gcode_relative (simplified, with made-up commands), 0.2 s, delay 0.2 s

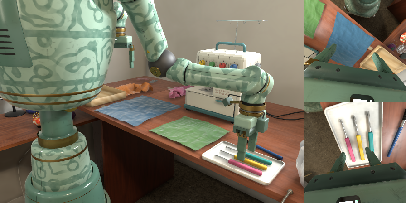R 130 -580 52, 0 -2 -100, 92 -39 1, 60. L 375 -28 236, 0 0 -100, 2 100 0, 110. Base. Camera -581 -559 416, 89 35 -31, 37 -93 0

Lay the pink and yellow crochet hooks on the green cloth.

T1 G91 G1 X0.2 Y-0.2 Z-5.8
